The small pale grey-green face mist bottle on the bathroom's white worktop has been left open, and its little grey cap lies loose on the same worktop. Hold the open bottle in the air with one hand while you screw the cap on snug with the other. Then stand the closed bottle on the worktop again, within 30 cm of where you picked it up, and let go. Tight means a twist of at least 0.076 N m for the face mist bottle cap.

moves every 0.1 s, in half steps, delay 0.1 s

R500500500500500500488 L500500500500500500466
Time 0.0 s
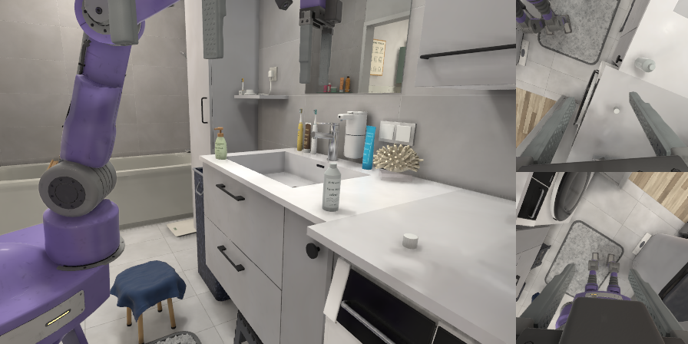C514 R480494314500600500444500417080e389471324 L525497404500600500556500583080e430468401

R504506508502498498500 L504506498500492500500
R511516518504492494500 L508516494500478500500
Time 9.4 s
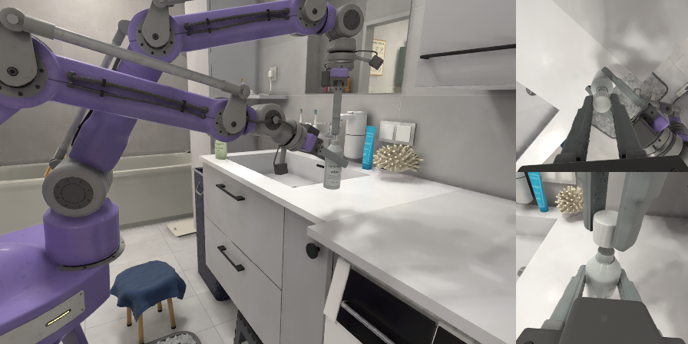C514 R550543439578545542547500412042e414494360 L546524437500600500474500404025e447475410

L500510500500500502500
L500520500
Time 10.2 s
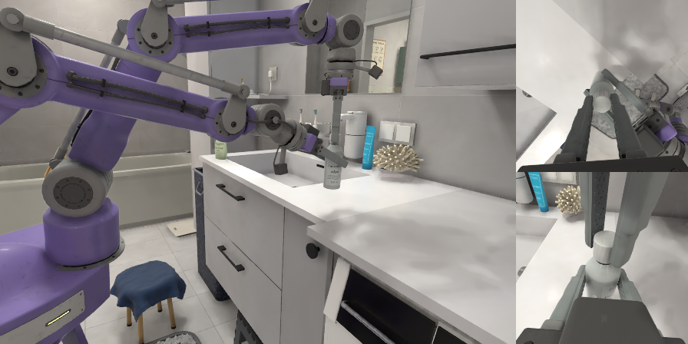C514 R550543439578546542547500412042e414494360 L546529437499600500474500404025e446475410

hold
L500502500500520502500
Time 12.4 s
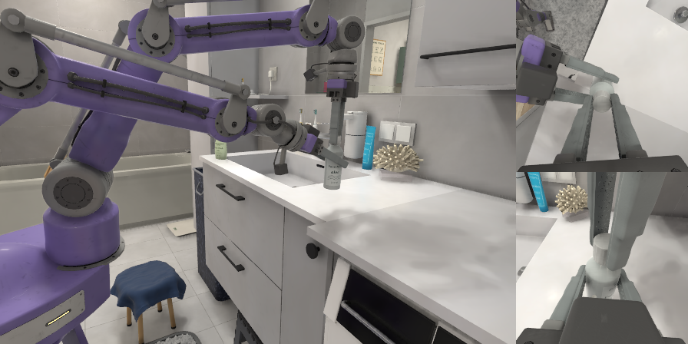C514 R550543439578546542547501412042e414495360 L546530437499600501559500581025e447475410

L498502500498610500500
L498502498500608502500
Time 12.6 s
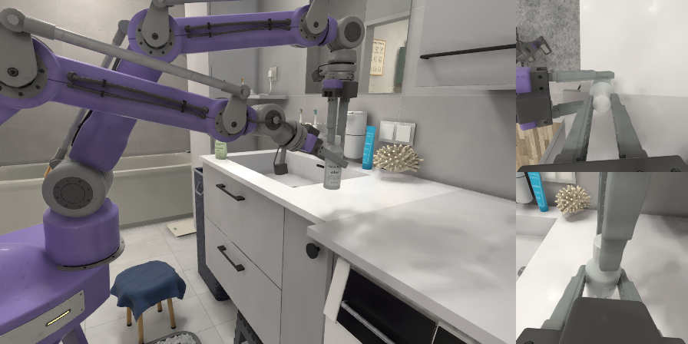C514 R550543439578546542547501412042e414495360 L546530436499600500586500551025e447475410

L500502498500600502500
L500502498498586502500
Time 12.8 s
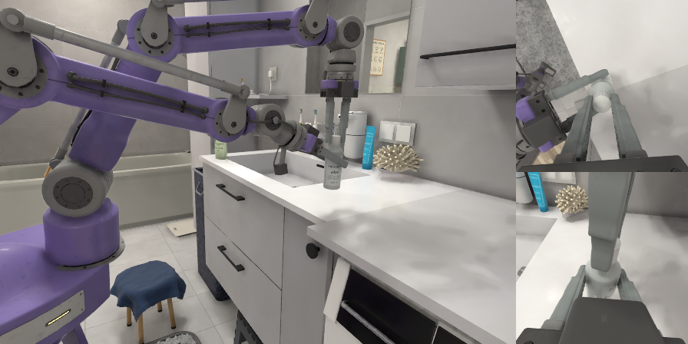C514 R550543439578546542547501412042e414495360 L546530436499600501599501514025e447475410

L498502500498570502500
L498502500500548500500
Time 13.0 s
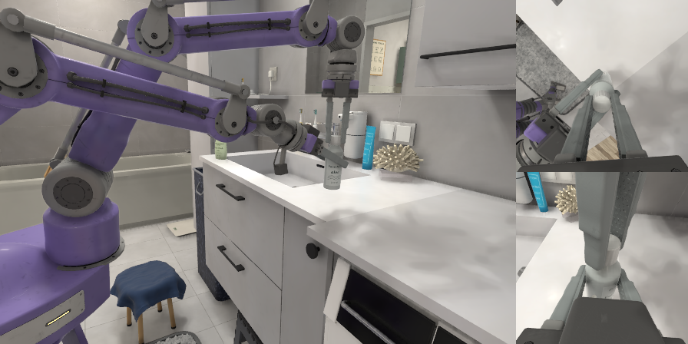C514 R550543439578546542547501412042e414495360 L546530436499600501598501482025e447475410

L498502500500532500500
hold
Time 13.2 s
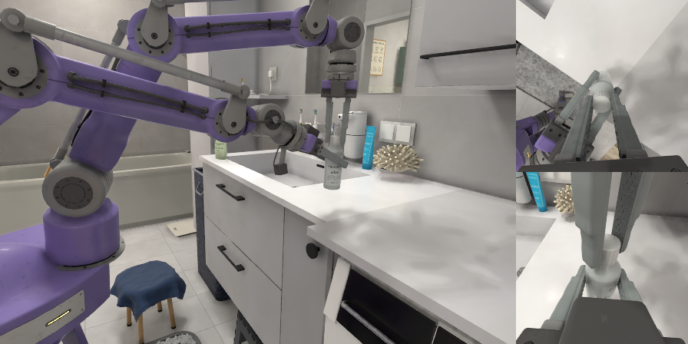C514 R550543439579545541546501411042e414495360 L546530436499600501594501465025e446475410

L500502500500508502500
hold
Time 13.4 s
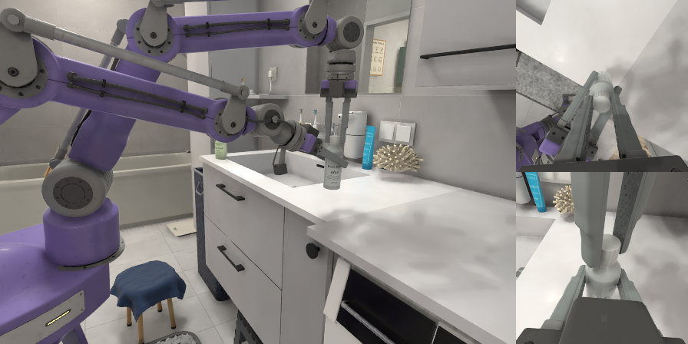C514 R550543439579545541546500411042e414495360 L546530436499600501591501459025e446475410

hold
L498502500500502500519
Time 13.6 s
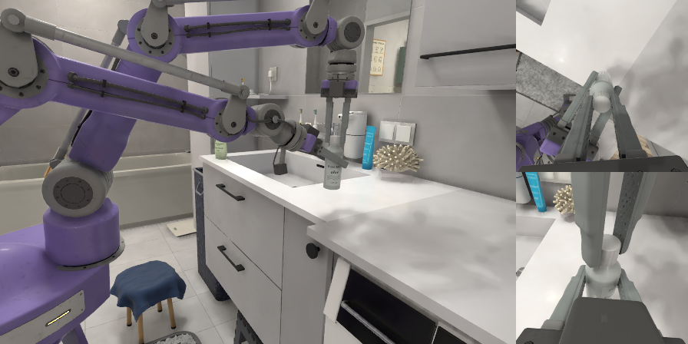C514 R550543439579546541546500411042e414495360 L546530436499600501591501458025e447475410

hold
hold
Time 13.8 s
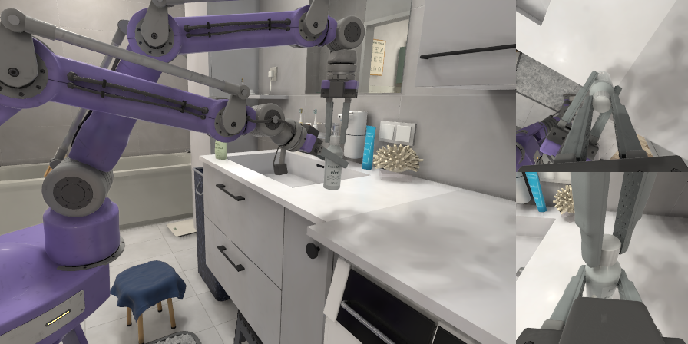C514 R550543439579545541546500411042e414495360 L546530436499600501591501458025e447475410

L500500500
R500504500 L500498500500502500536
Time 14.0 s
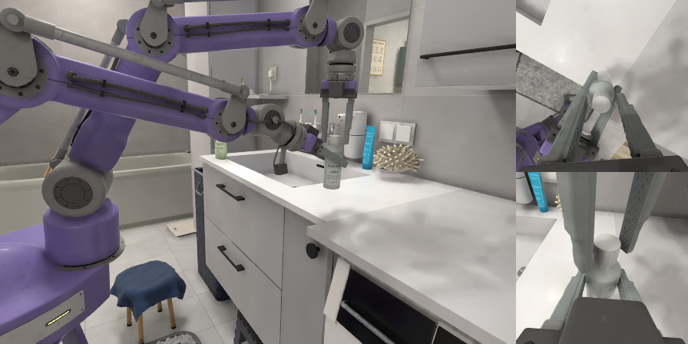C514 R550543439579545542547500412042e414495360 L546530436499600501591501458044e446475410

R500524500500498500500 L496488500
R500546500 L488478502
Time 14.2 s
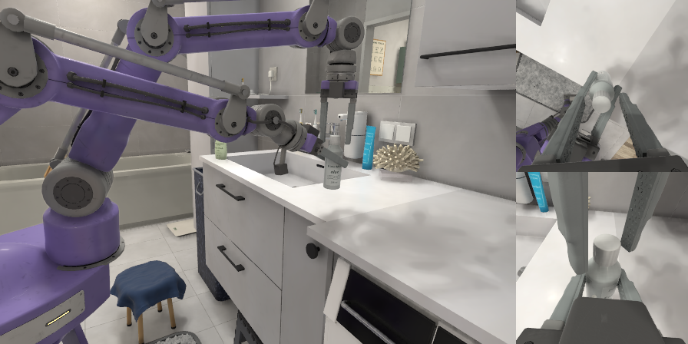C514 R550543439579545542547500412042e414495360 L546530436499600501590501457058e447475410

R500556500500498500500 L470470507
R498556502498496500500 L448468512
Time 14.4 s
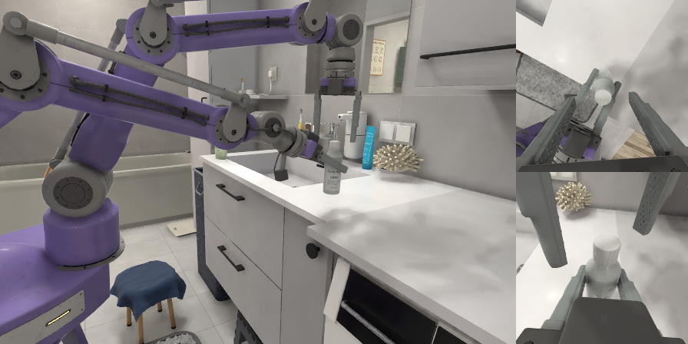C514 R550548439578545543548500412042e415496360 L545528436499600501590501457080e446475409

R498542502 L429474515
R498526500 L423482515
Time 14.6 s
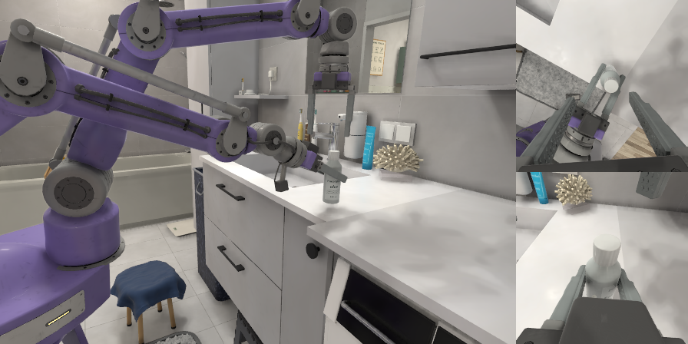C514 R550554439578545544549500413042e416498360 L540525438499600501590501457080e441472409

R500512500500500500500 L431488515
R500504500 L444492512
